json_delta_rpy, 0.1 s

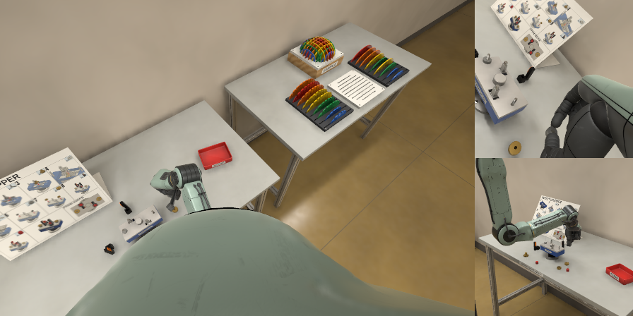R 499 210 135, 0 1 -100, 57 82 1, 4, tips 22 37 129, 25 67 131, 8 53 80, -13 50 71. Base. Camera 99 -10 988, 53 -8 -85, -15 -99 0

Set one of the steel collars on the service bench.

{"arm": {"position": {"x": 5.7, "y": -10.1, "z": -16.9}, "grip": 0.00}}
